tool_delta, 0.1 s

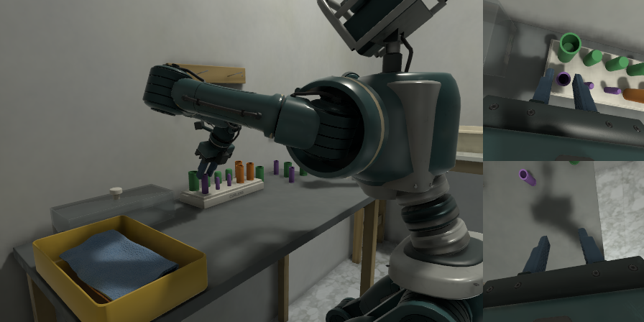R 345 162 1210, -18 97 17, 69 0 73, 47. L -121 240 1002, -41 83 38, 68 0 73, 31. Base. Camera 345, 0 20 98, 100 2 0

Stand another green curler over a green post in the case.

R500500500 L505498487500500500500 B500500500
